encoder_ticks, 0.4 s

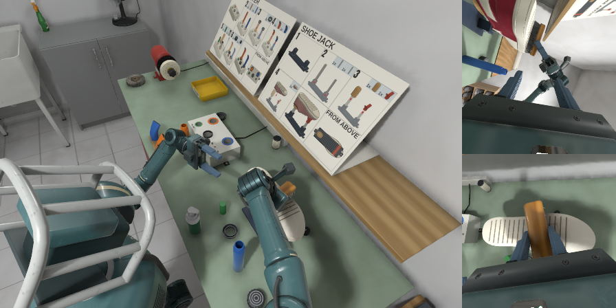R joints 119 10 -101 89 -93 69 67, 530 59 1059, 55 17 -81, 27 -96 -2, 36. L joints 13 35 23 117 116 -76 -123, 413 240 1073, 37 -93 4, 12 9 99, 65. Torso joints 320. Base. Camera 188 -309 1749, 31 62 -72, 90 -44 0
3399,2160,901,3060,984,2828,2814,36,2192,2441,2309,3379,3367,1189,649,65,320,0,0,2048

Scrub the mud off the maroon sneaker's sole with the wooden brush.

3408,2253,881,3134,987,2817,2790,26,2194,2442,2307,3378,3366,1190,649,65,320,0,0,2048
